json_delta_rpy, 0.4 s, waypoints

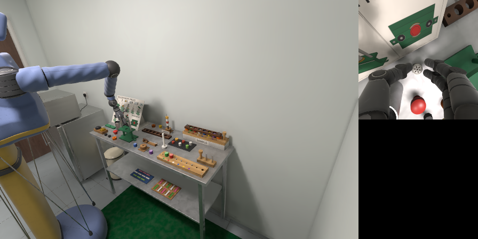R 725 111 897, 22 -21 -95, -29 -95 14, 26, tips 0 -25 176, 15 24 178, -15 24 179. Base. Camera 197 -1515 1702, 53 73 -43, 79 -61 -8

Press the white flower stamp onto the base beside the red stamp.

{"arm": {"position": {"x": -0.9, "y": 0.2, "z": -13.7}, "rotation": {"roll": 0.1, "pitch": -0.1, "yaw": 0.1}, "grip": 0.13, "thumb": {"thumb_x": 0.0, "thumb_y": 2.6, "thumb_z": -0.5}, "index": {"index_x": 0.0, "index_y": -2.5, "index_z": -0.5}, "middle": {"middle_x": 0.0, "middle_y": -3.3, "middle_z": -1.2}}, "base": {"forward": -0.1, "left": -0.1, "turn_left": 0.0}}
